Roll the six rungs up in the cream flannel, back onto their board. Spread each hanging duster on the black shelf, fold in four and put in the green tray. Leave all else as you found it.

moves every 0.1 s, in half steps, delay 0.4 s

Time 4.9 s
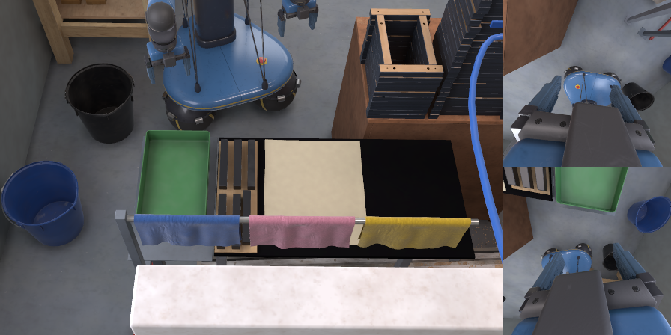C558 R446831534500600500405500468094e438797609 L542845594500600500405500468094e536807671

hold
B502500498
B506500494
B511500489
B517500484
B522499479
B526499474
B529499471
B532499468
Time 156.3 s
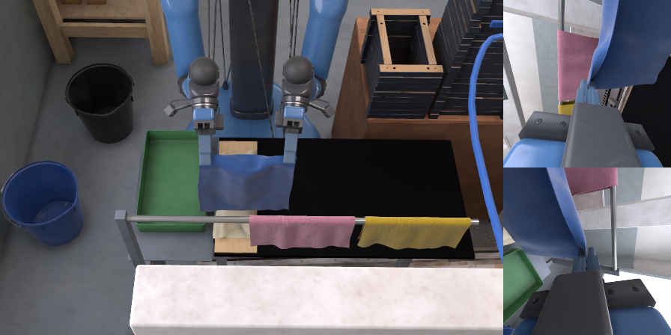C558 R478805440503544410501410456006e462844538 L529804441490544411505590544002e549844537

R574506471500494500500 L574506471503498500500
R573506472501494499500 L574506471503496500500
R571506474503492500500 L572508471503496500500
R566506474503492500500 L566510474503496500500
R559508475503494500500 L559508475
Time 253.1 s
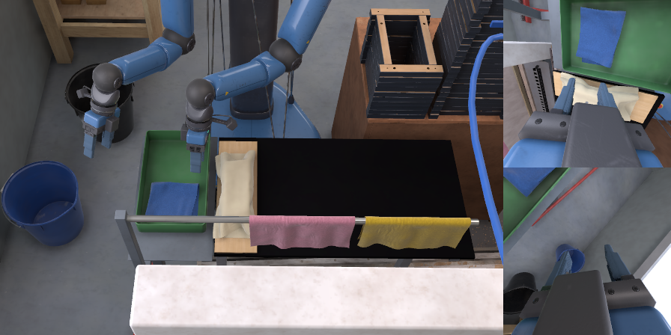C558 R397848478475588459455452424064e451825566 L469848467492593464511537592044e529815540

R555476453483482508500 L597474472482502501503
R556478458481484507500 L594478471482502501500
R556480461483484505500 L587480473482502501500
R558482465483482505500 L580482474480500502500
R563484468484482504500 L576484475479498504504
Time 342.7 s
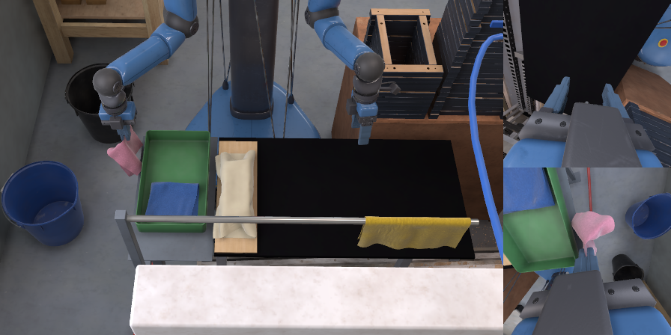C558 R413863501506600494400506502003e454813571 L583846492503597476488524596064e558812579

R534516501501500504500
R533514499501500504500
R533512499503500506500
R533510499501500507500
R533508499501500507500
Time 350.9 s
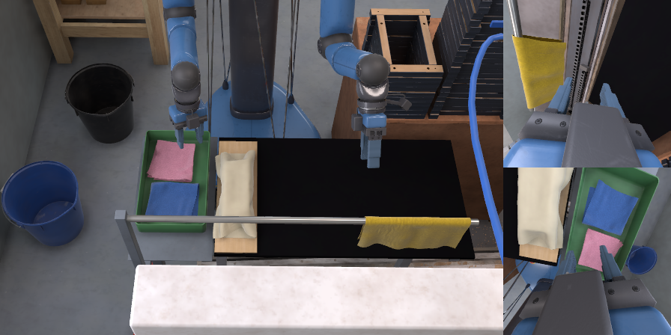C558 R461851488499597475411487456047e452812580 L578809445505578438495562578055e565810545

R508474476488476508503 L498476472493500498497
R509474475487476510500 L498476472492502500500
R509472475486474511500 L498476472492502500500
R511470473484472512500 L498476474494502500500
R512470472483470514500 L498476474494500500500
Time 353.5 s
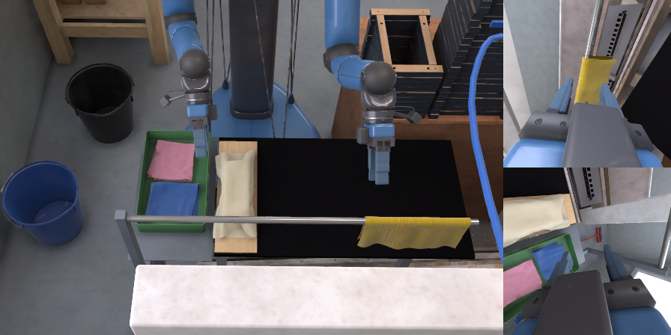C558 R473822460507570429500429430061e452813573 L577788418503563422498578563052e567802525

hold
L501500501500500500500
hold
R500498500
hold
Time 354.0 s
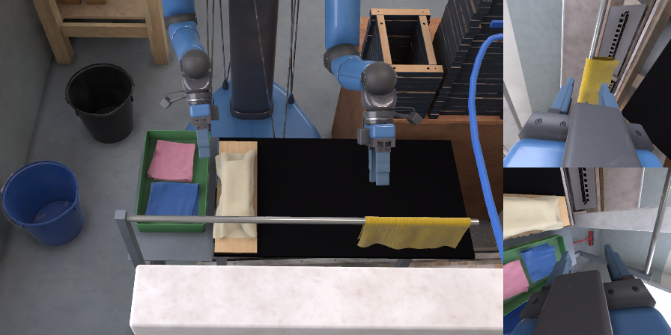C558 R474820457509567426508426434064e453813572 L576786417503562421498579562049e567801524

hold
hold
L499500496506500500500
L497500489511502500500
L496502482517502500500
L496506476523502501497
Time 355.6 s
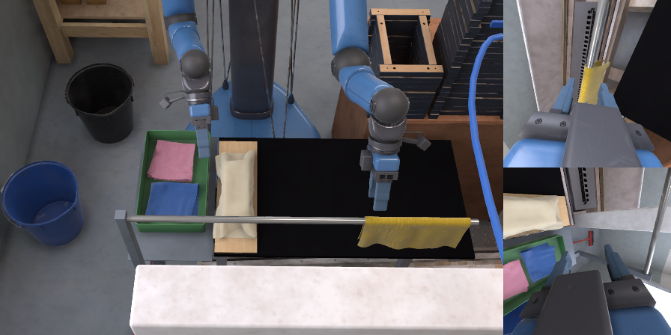C558 R474820457509567426508425434064e453813572 L575790406500588452500548588046e568783502

L499520490
L499520490
L500520492
L500518494
L499514496
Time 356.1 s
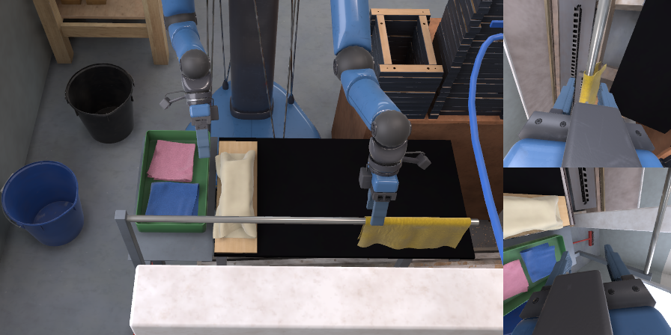C558 R474820457509567426508425434064e453813572 L574797401499593463501537593042e568776495

L500508497
L501504499500500500497
L500500500500500500497
hold
hold
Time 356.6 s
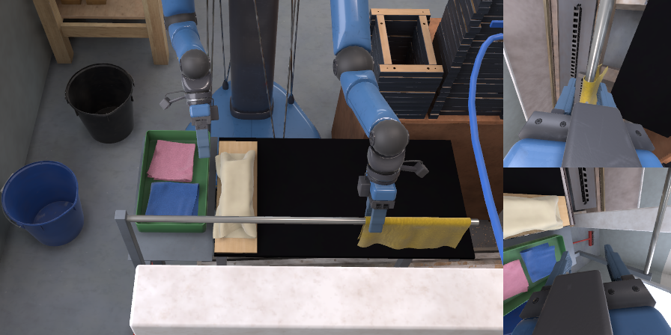C558 R474820457509567426508425434064e453813572 L574802399499593463501537593042e568776496

hold
hold
L500500500500500500497
L500500500500500500496
hold
L500498500500500500497
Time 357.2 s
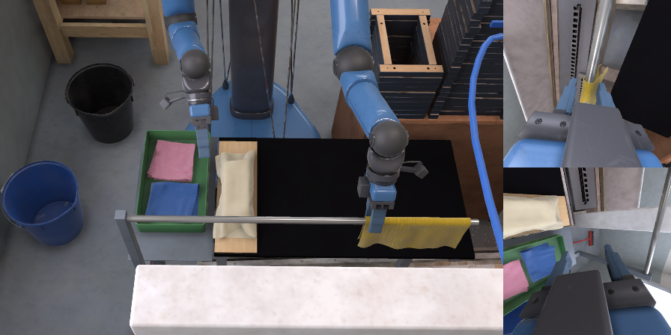C558 R474820457509567426508425434064e453813572 L574802399499593463501537593039e568776496

hold
L501500501500500500497
hold
L500500500500500500497
hold
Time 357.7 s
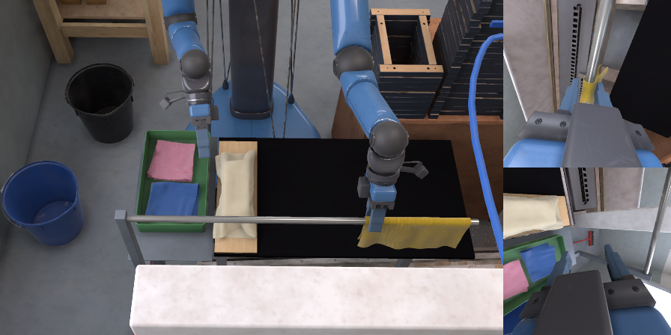C558 R474820457509567426508425434064e453813572 L574802399499593463501537593032e568776495

L499498501500500500497
hold
L500500500500500500497
hold
L500498500499500499497
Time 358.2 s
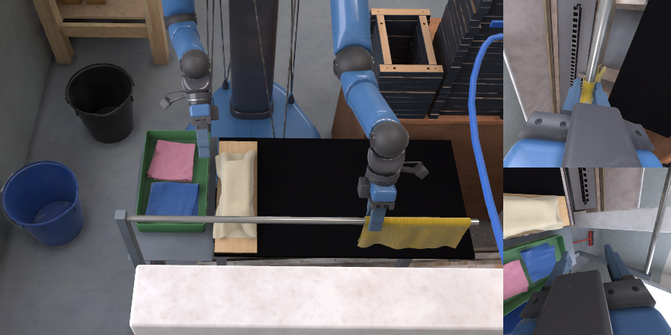C558 R474820457509567426508425434064e453813572 L574802399499593463501537593023e568776495

hold
hold
hold
hold
hold
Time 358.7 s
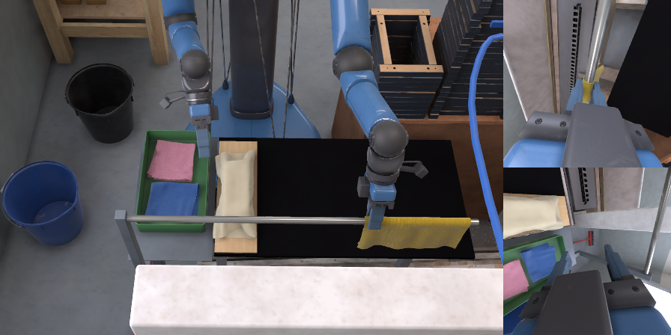C558 R474820457509567426508425434064e453813572 L574802399500593463501537593018e567776496

hold
hold
L499498499
L494498500
L490498498
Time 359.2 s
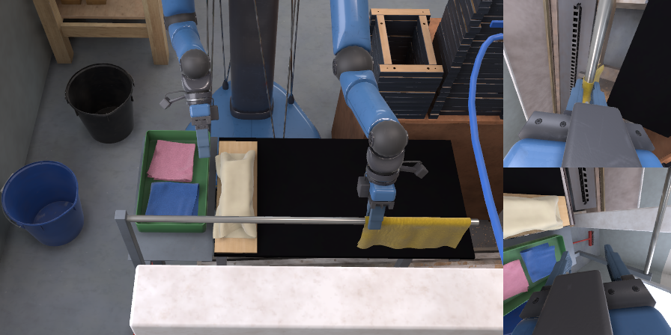C558 R474820457509567426508425434064e453813572 L574802399500593463501537593018e567776496

L486498500
L482498498
L480500499
L477500499
R500500500 L472500499
L466498499
L462498500
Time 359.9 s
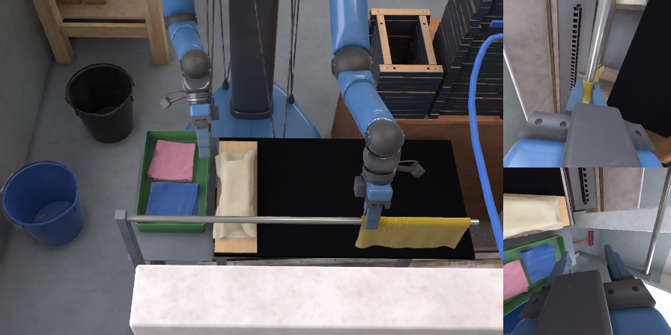C558 R474820458509567426508425434064e453813572 L572802399500593463501537593018e566776496

L456498500
L450500500
L448500500
L445500500
L443500501
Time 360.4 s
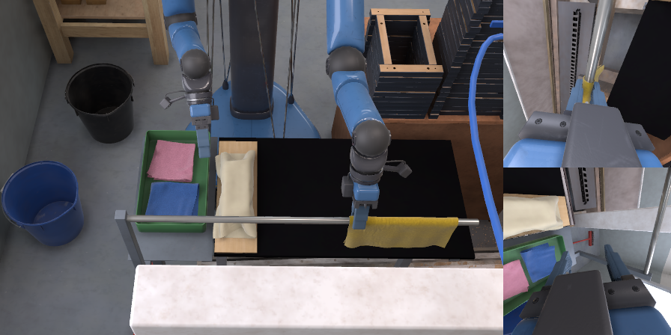C558 R474820458509567426508425434064e453813572 L564802400500593463501537593018e562777496

L443498501
L442500500
L443500501
L446498501
L449500501
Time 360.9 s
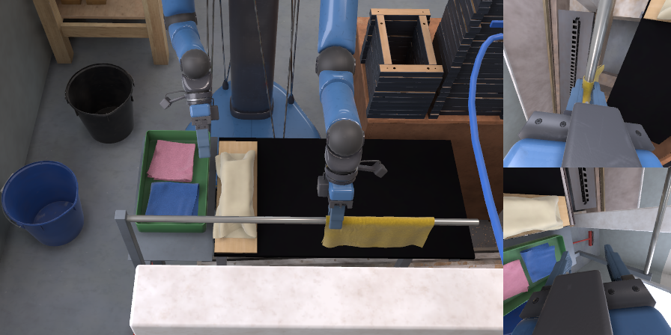C558 R474820457509567426508425434064e453813572 L550802400500593463501537593018e556776496

L455500502
L460498502
L466500502
L470500501
L474500502
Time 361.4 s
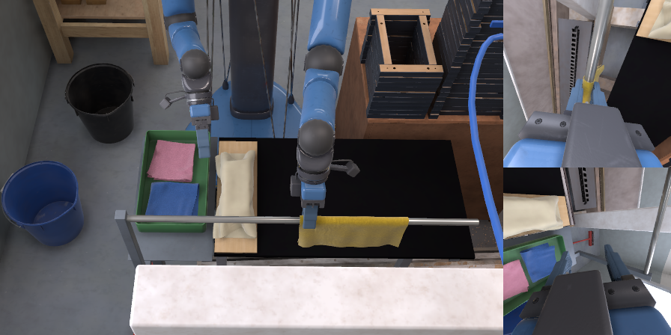C558 R474820457509567426508425434064e453813572 L537802400500593463501537593018e548775496

L477498502
L480500502
L482500501
L483500502
L484498501
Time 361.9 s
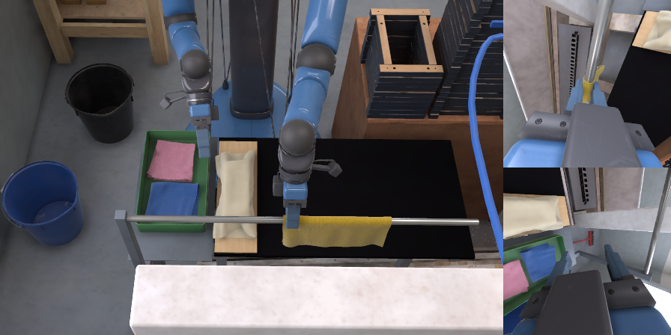C558 R474820457509567426508426434064e453813572 L527802400500593462501538593018e544774496

L489500503
L493500501
hold
hold
hold
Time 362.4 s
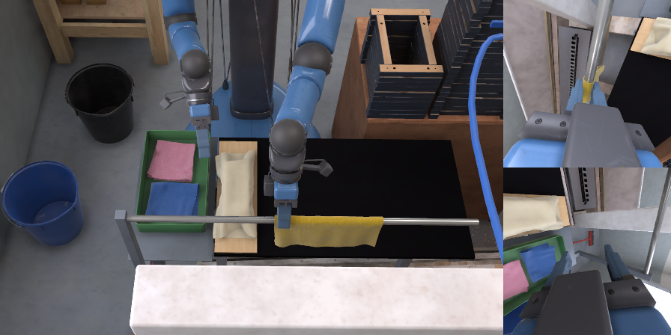C558 R474820457509567426508426434064e453813572 L522802400500593462501538593018e542772496

L499498501501500501491
L499498501501500501491
L499498501500500500491
hold
hold
hold
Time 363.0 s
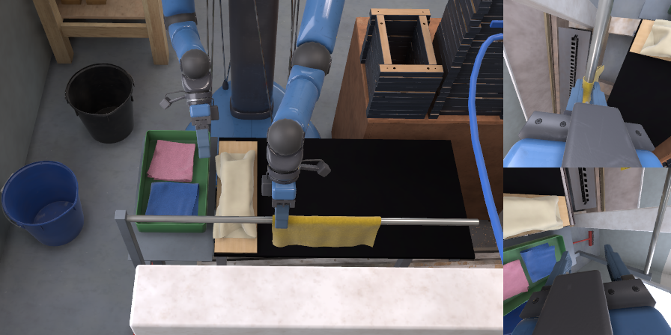C558 R474820457509567426508425434064e453813572 L521802400500593463501537593018e541772495

L499498501500500500510
L499498501500500500505
hold
hold
hold
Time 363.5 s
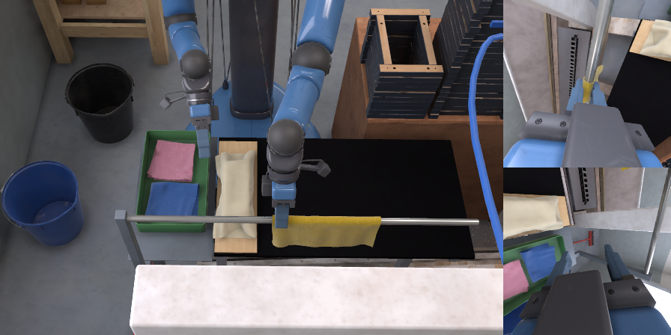C558 R474820457509567426508426434064e453813572 L521802400500593463501537593018e541772495

L501498501
L503498500500500500511
hold
hold
hold
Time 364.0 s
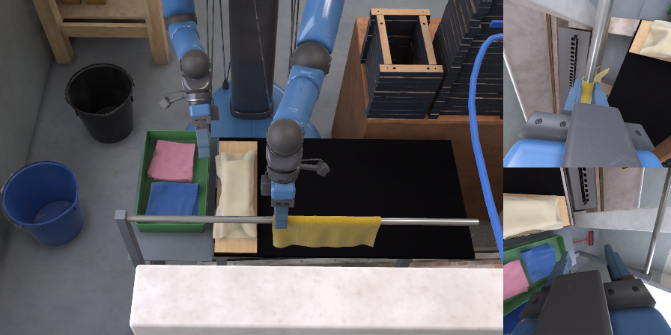C558 R474820458509567426508425434064e452813572 L521802400500593463501537593023e541772495

hold
hold
hold
hold
L500498503500500500507
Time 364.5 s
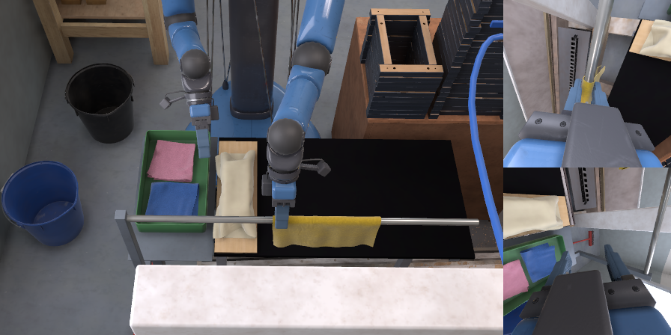C558 R474820457509567426508425434064e453813572 L521802400500593463501537593023e541772495

L500494503
L501486504
L503476506
L504470510
L504468513
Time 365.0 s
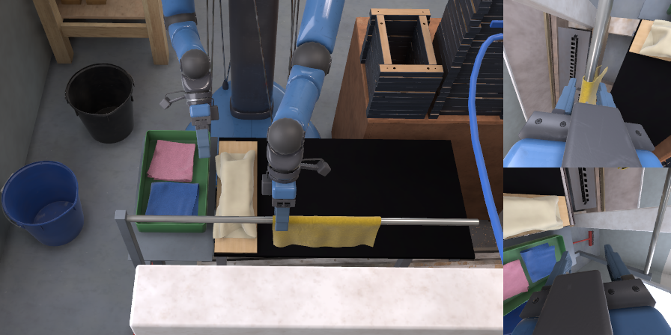C558 R474820457509567426508425434064e453813572 L521802400500593463501537593041e541772495

L505472514500500500504
L508480514
L515488519494502500507
L523492522489504500500
R503498500 L532494525484504501503
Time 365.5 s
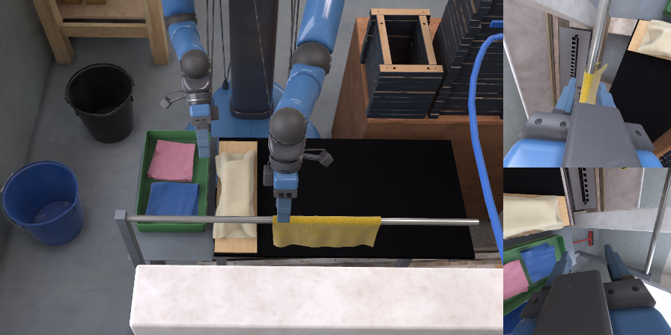C558 R474820457509567426508425434064e453813572 L522795402500593463501537593041e541772495

R506496497499500501500 L539492529480504502500
R511494495496500501500 L543494531476504501500
R517490492494498500500 L546494531473502501500
R524486488493498498500 L546494531476502501505
R529482484492500497500 L546494528477502502500
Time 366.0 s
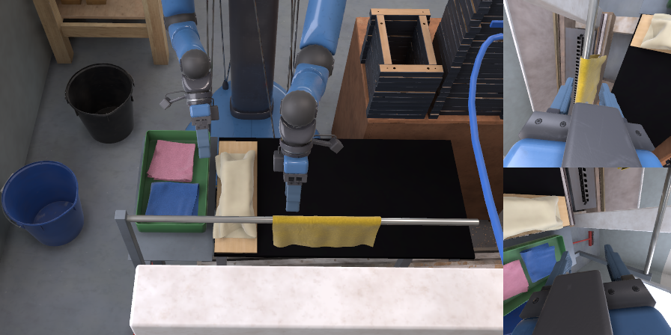C558 R475820457509567426508425434064e453813572 L528792409498589454503546589051e544780501

R534480481490500498500 L543498528477502502500
R539478480489498500500 L542502529479500501500
R540476478487498498500 L543506531479498501500
R542474477486498497500 L546510534477496499500
R542474477486498497500 L547514535476494501503
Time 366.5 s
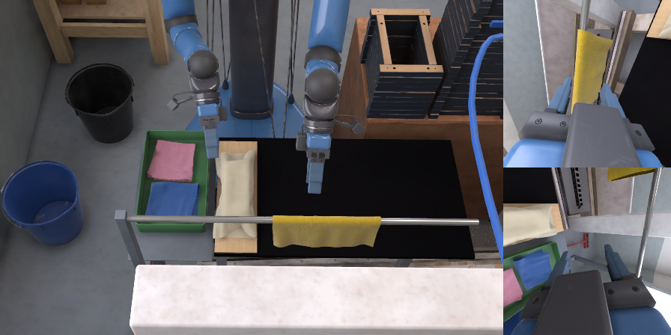C558 R481816454510561422508421439064e453813570 L541790417495575434504566575056e552795515

R543474479487498498500 L549516534476492501500
R543474479487498498500 L549520534476492501505
R540476478487500498500 L547522535477492499500
R537478478487500498500 L546522534479492501500
R534480481487498498500 L542522529480494499500
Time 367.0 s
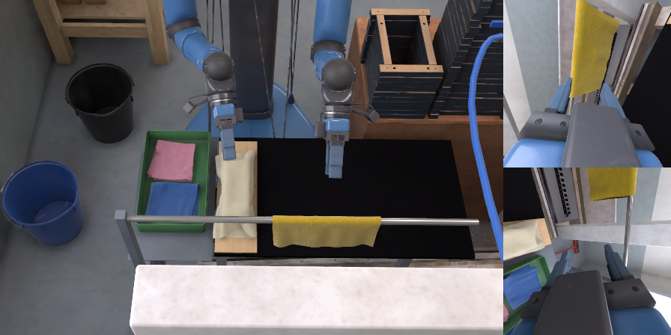C558 R491810448512552416507415448064e455813565 L552792425497561421502579561056e558806534

R529482484490498498500 L536520526482494498500
R526484487493498498500 L530516523484494498500
R520488489494500500500 L524512516489494500503
R513492493496500498500 L515510510493496501500
R506496497 L508506506497498500500
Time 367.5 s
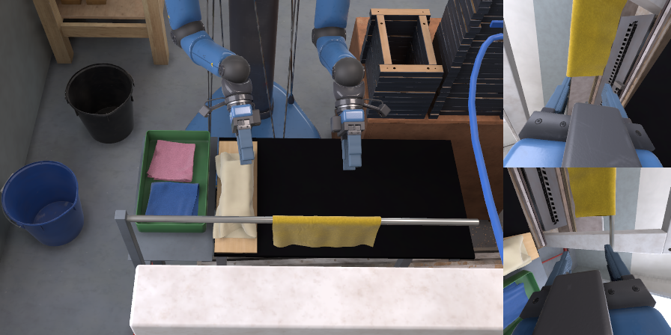C558 R503804442514541410507409460064e459812559 L566799435503542409498591542061e561812557

R501498499
hold
hold
hold
hold
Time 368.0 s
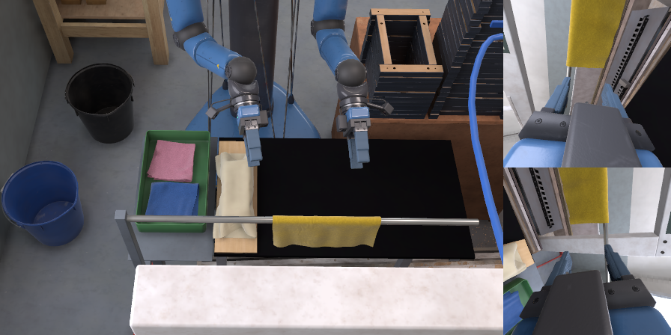C558 R507801440515537408506407463064e461812557 L570801438507535406497594535064e561813566

R500502500 L500504500
R500512500e500514500 L500514500e500514503
R499528501e500530500 L500526500e500530500
R499540501e499540501 L500540500e500540503
R500548500e498542504 L500548500e500540506
R500550500e500542503 L500548500e500540506
R500542500e500540500 L500542500e500540503
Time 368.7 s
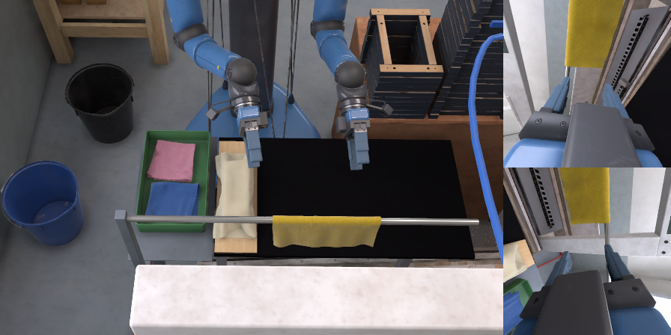C558 R507803440515537408506407463064e461813556 L570804438507535406497594535064e561814567

R500538500e500540500 L500538500e500540503
R500536500e500540500 L500538500e500540503
R500540500e500540500 L500540500e500540503
R500538500e500540500 L500540500e500540503
R500538500e500540500 L499538501e500540500
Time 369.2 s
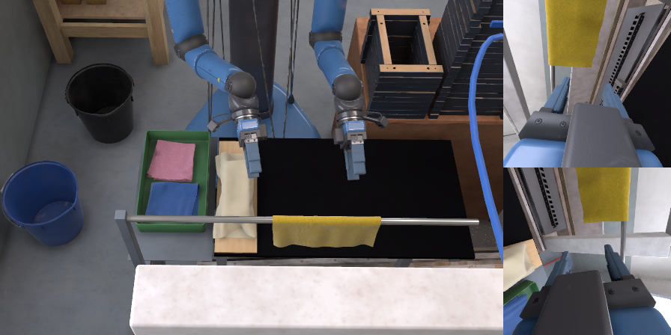C558 R507815440515537408506407463064e460824557 L570815438507535406497594535064e561825567

R500538500e500540500 L499538501e499540501
R500538500e500540500 L500538500e500540500
R500530500e503540497 L500530500e500540497
R500516500e502530496 L501516501e502530496
hold
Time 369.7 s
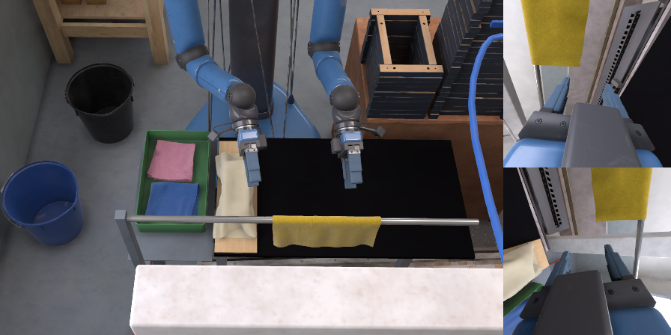C558 R507827440515537408506407463064e461835557 L570827438507535406497594535064e561836567

L500498500
hold
hold
R506500497497500500500 L500500497496500498500
R510500493494502500500 L500500492492500500500
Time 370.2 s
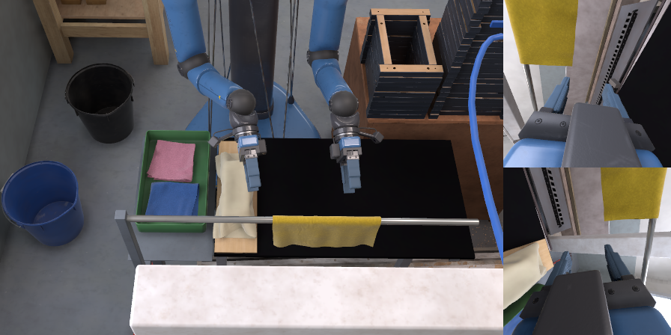C558 R507832439515537408506407463064e461843556 L570832439507535406497594535064e561844567

R516498488490502498500 L502500487489500500500
R522496482486502500500 L503498483484500498500
R528496477482504498500 L502498479479500498500
R529496475480504497500 L502498476477500499500
R528496474480504497500 L502498476476500498500
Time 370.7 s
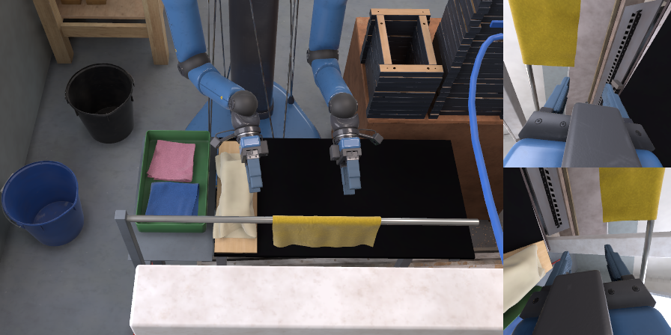C558 R508832438514535407505406466064e461843556 L570832437507531405498595531064e561844567

R526496475479504498500 L502496476476500498500
R520496478479502498500 L501498477479500498500
R515496481482500498500 L502498479480500499500
R510496479482502498500 L501496480480500499500
R510498479479502498500 L501498480482500498500
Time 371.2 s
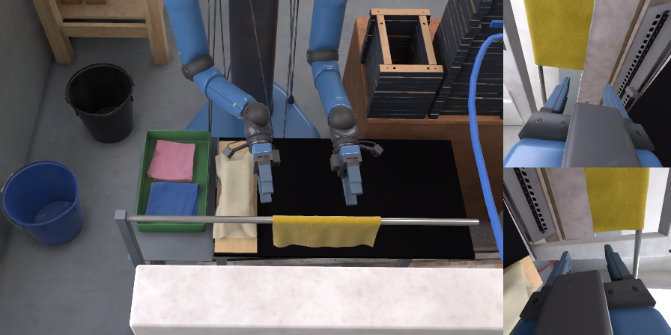C558 R515831432511517402502401483064e464842553 L571832431507511401499599511064e561844567

R510498479479500498500 L501498480482500498500
R508496479479500498500 L502498479482500498500
R506496480479502498500 L503498480482498498500
R506498480480502497500 L502498482482500498500
R505496482480500497500 L501498480483500500500
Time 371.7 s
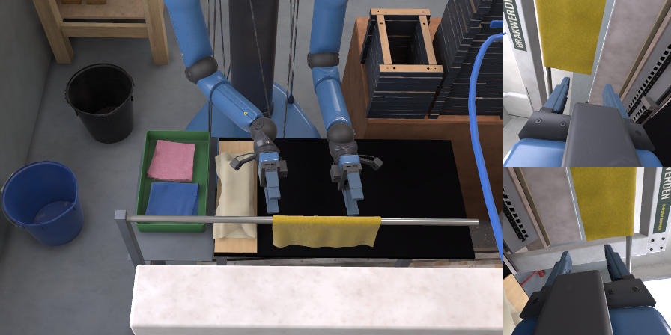C558 R519831426510498401500400502064e467841549 L571831425507492401501600492064e561844563

R500496483480500499500 L501500480483502500500
R500494483480500499500 L501498480483500500500
R500494483482500498500 L501498477482500498500
R498492483480500497500 L502498476482500498500
R498492483479500498500 L502498476482500498500
